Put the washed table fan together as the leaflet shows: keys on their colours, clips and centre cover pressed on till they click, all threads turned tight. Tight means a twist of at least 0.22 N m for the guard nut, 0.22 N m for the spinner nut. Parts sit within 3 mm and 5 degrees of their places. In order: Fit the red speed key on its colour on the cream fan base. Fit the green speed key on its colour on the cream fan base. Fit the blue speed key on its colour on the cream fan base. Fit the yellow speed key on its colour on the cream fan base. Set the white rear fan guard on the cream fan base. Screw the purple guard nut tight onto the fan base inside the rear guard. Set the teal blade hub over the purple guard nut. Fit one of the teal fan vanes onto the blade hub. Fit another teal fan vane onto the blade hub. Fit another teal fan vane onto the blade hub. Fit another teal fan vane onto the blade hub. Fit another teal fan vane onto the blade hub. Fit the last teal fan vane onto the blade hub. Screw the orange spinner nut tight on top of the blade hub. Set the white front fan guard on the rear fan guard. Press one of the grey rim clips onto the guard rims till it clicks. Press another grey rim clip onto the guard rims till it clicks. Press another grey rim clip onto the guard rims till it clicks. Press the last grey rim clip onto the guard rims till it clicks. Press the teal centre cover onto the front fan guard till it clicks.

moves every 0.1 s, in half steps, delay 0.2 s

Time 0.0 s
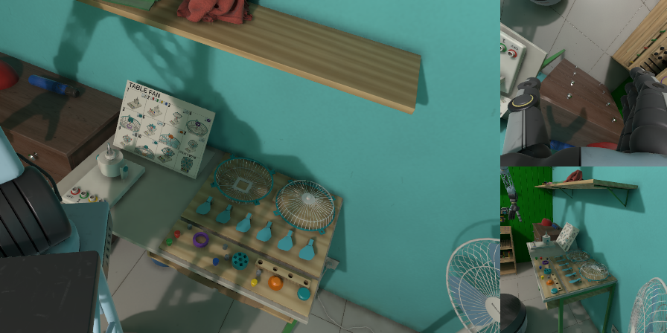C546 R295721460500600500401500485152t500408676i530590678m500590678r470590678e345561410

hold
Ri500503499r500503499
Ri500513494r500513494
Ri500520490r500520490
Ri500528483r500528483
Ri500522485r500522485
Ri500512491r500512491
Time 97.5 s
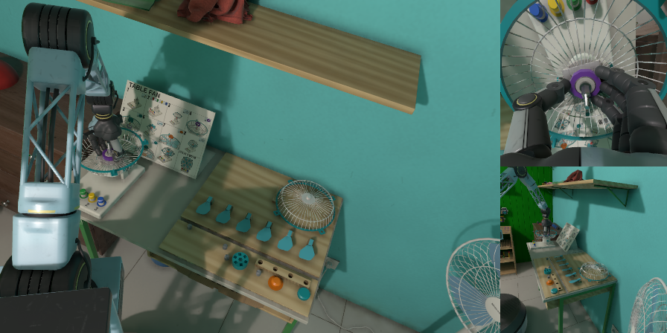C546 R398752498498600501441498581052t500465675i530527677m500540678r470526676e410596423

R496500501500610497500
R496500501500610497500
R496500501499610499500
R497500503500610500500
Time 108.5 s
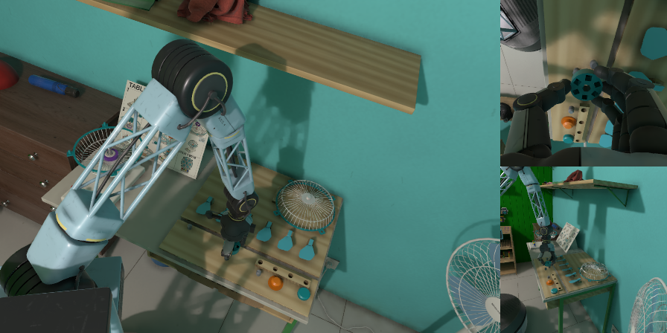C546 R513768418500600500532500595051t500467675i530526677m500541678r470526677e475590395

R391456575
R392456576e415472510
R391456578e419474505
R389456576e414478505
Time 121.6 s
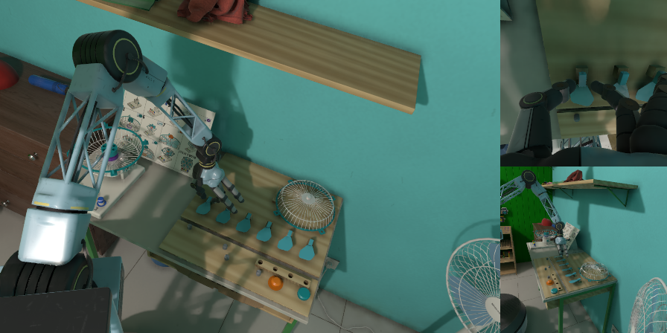C546 R496776470509599495590490458025t500474676i530625657m500523678r470624657e431614436

R501506499
R500504500t500505500m500495500
Rt500505500m500495500
R500502500t500505500m500495500
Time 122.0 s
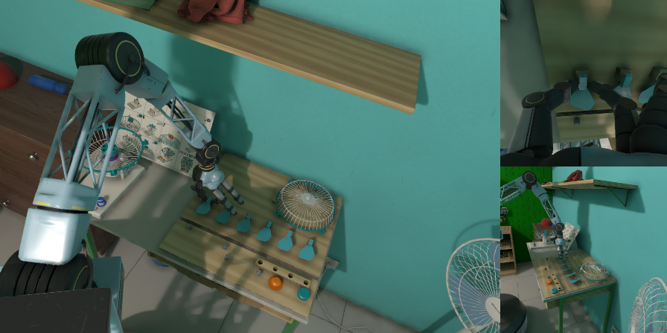C546 R496777470510599495590489458016t500479676i530625657m500518678r470624657e432615437

Rt500499500m500495500
Rt500503499m500495498
Rt500505498i500496503m500493497r500497503
Rt500507498i500495505m500493497r500495504
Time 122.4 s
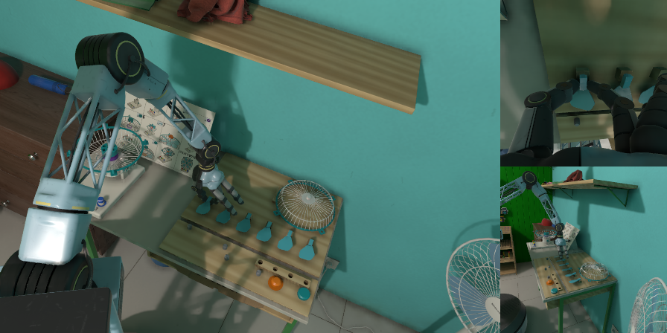C546 R496777470510599495590489458011t500480676i530625657m500514678r470624657e432615437

R500490500t500507498i500493505
R500470500t500508498i500493506m500492497r500496503
R490448502500494500500t500508497i500494505m500491496r500494505
R475438509500482500500t500508497i500494505m500489496r500492506
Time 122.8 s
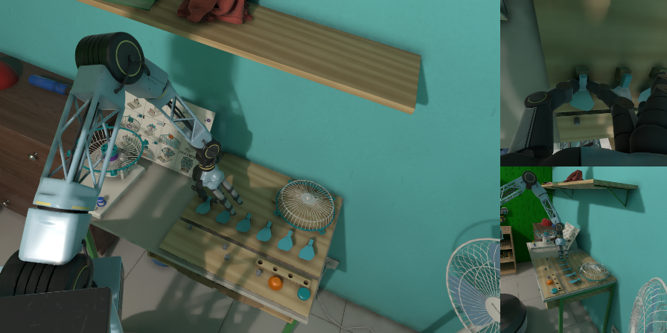C546 R496775470510599495590489458009t500481676i530618663m500514678r470619662e431613436

R452436518500468500500t500508497i500496503m500488495
R431438525497454500500t500509497i500498501m500486495
R414438531497442500500t500510496i500499501m500485494r500496502
R404440535497434500500i500497502m500484493r500495503
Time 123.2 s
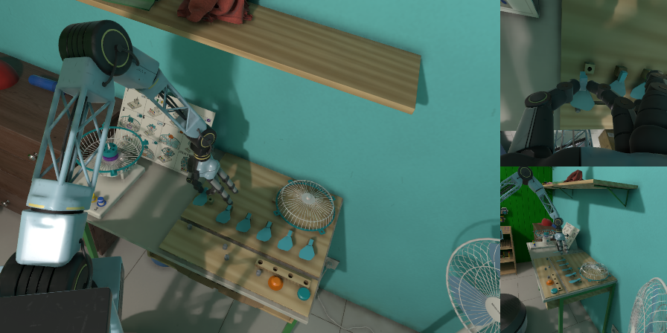C546 R487763473510599497597489477009t500482676i530612667m500514678r470612667e425603429

R400442537499430499500t500511496m500483493r500495503
R399442538499424499500t500512495i500499501m500482492r500495503
R397442537499420499500t500513495i500498501m500481492r500495503
R399444535497416500500m500480491r500495503
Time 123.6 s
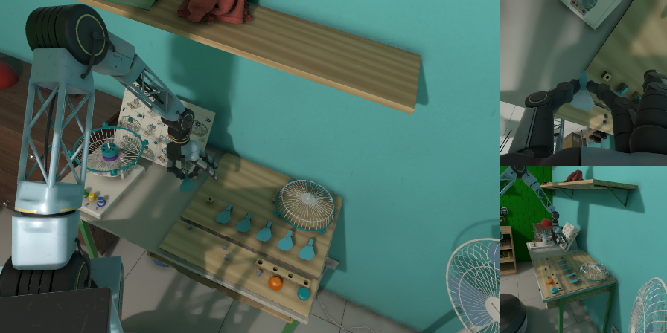C546 R467751481512599502596488525008t500482676i530610669m500514678r470606670e416593420

R399446535497414500500t500514494i500498501m500479490r500495502
R399446538499412499500t500515494i500496502m500478490r500495502
R399448538500410500500i500494503m500477489r500496502
R399450538500410500500i500494503m500476489r500497502
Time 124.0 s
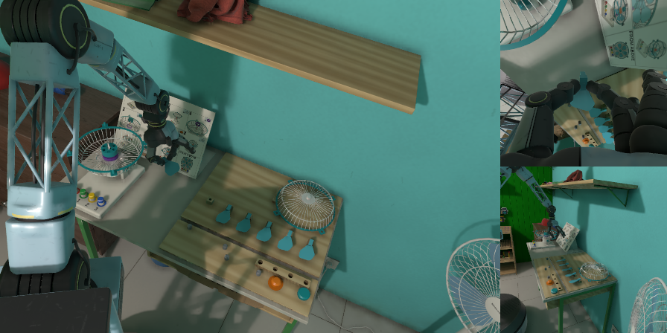C546 R447740488510599507564488576008t500482675i530607670m500514678r470600674e413585411

R404456535500414500500i500493503r500497502
R407464535501416499500i500493503r500497501
R414474531500420500500i500493503
R423484531500422500500
